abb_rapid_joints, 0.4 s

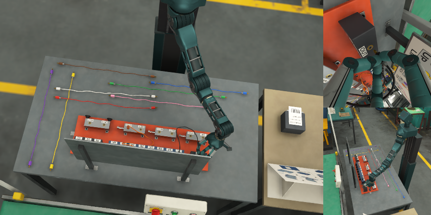R joints -29 44 51 -3 -95 77, 609 178 113, 46 -51 -73, 49 -54 69, 1, tips 0 0 148, 12 7 151, -11 6 151. Torso joints 775. Base. Camera 1125 -113 1927, -39 3 -92, -6 100 6
MoveAbsJ [-29.4,44.0,51.5,-3.3,-94.8,77.4], vmax, fine, tool0;
g_MoveTo 1.4;
Set_thumb [0.0,0.5,147.9];
Set_index [12.0,6.9,150.7];
Set_middle [-10.9,6.3,151.1];
Set_torso [775.5];
Set_base [0.0,0.0,0.0];

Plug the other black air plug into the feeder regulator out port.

MoveAbsJ [-30.0,46.0,46.0,-3.3,-92.4,79.6], vmax, fine, tool0;
g_MoveTo 16.8;
Set_thumb [0.0,15.3,137.0];
Set_index [-13.5,-7.8,130.1];
Set_middle [15.8,-9.6,129.4];
